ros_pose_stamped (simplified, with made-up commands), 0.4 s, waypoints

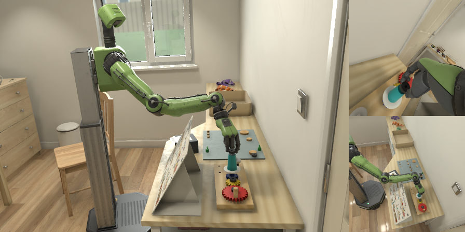R 526 -648 173, 2 -4 -100, 8 -100 4, 4, tips 1 33 125, 29 59 126, 6 45 69, -11 41 61. Base. Camera 119 -1747 737, 14 94 -32, 98 -17 -6
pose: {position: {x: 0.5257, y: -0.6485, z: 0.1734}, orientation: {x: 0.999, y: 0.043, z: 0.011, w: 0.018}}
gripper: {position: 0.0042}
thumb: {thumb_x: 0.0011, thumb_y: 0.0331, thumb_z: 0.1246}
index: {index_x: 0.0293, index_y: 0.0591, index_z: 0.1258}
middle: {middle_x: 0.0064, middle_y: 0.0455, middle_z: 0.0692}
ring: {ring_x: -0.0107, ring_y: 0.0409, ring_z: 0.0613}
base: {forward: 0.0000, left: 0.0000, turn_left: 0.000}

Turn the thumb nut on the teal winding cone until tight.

pose: {position: {x: 0.5253, y: -0.6486, z: 0.1733}, orientation: {x: 0.999, y: 0.043, z: 0.012, w: 0.017}}
gripper: {position: 0.0004}
thumb: {thumb_x: 0.0172, thumb_y: 0.0428, thumb_z: 0.1211}
index: {index_x: 0.0210, index_y: 0.0470, index_z: 0.1200}
middle: {middle_x: 0.0064, middle_y: 0.0454, middle_z: 0.0683}
ring: {ring_x: -0.0108, ring_y: 0.0409, ring_z: 0.0614}
